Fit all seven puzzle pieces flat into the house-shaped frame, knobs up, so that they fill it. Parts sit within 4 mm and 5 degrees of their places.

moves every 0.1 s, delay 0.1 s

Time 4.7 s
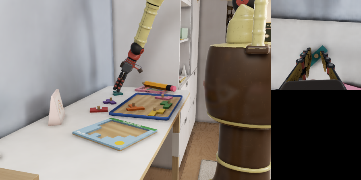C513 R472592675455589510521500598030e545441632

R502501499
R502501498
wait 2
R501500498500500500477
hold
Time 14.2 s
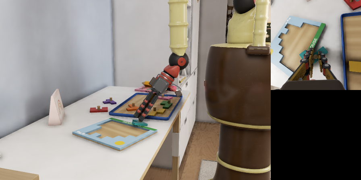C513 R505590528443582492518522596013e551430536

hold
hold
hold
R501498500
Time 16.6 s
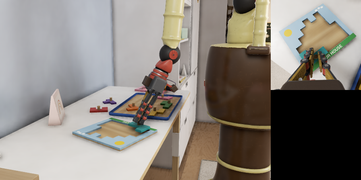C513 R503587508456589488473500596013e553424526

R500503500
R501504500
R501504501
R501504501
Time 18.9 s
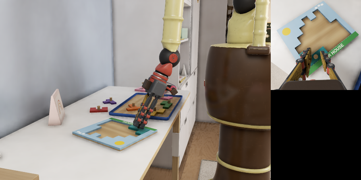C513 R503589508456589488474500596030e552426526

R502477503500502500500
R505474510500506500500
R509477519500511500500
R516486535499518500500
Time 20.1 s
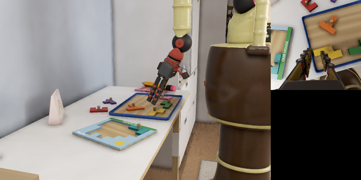C513 R525578557465591523562504578030e556412543

R529502562499534498500
R529502562500534498500
R528502561500534498500
R527504559500533498500
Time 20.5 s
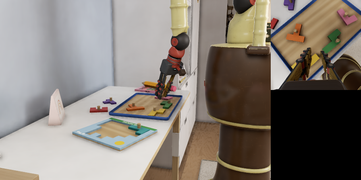C513 R535578581481592534591503542030e553411558

R527508555500531497500
R521512543500524498500
R515516529501516498500
R509514514501508499500
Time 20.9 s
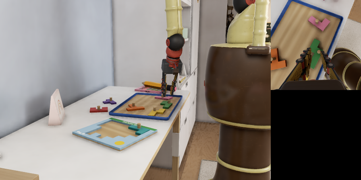C513 R544582599496593537600500509030e549414573

R504509505
R502504501
hold
hold
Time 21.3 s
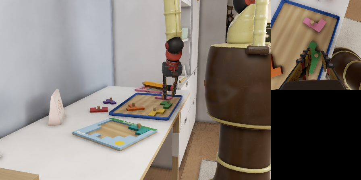C513 R544584600498593538600500507030e547417574

hold
hold
R501505502
R502509503
R503513503500501501500
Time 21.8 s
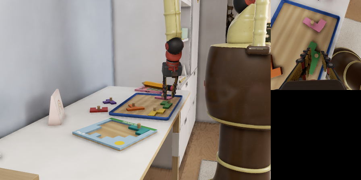C513 R545586601498593538600500507030e547418575

R502514502
R502513501
R500510501
hold
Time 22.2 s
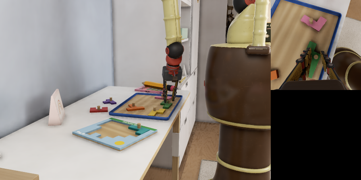C513 R545590601497592538600500506030e546423575

R502503500
hold
hold
R501501501
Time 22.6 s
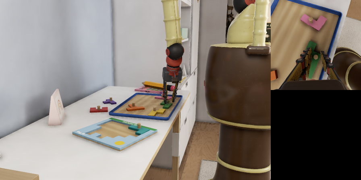C513 R545591601497592538600500506030e546423575

R501501501500500500477
hold
R501501500
hold
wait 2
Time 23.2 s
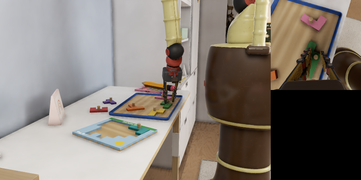C513 R545591601497592538600500506021e545424575

hold
hold
hold
hold
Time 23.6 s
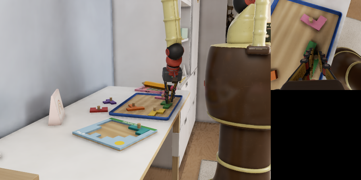C513 R545591601497592538600500506013e545424575

hold
hold
R501499501
R501497501
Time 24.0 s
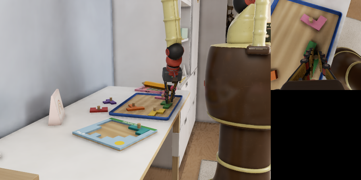C513 R545591601497592538600500506013e546423575

R501490500
R501481500
R499476498500497500500
R495477494500494500500
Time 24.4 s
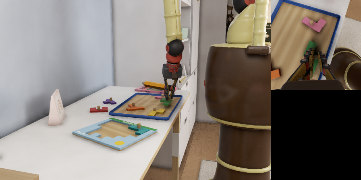C513 R544584601496593538600501508013e548416575

R487483487500487499500
R478491478501478500500
R471498471501470500500
R467500466500466500500
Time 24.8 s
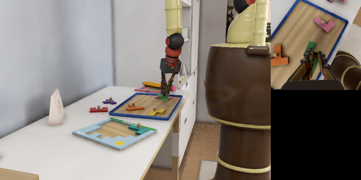C513 R536579593487592537594500535013e550412567

R466500465499464500500
R465501465499463500500
R464501465499463501500
R464500464499463501500
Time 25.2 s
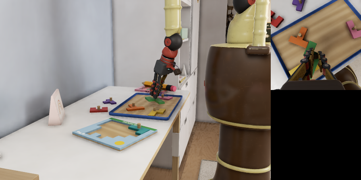C513 R522579578471592526565499576013e551412561

R465500464499464501500
R465500464499463500500
R464500464499463500500
R464500465499463500500
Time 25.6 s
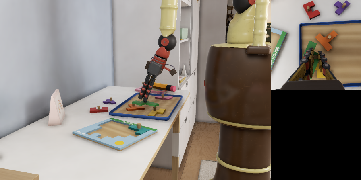C513 R507579563463592508520499598013e551413559

R466500466499464500500
R468500467499465500500
R468499468499466501500
R468500468499467501500
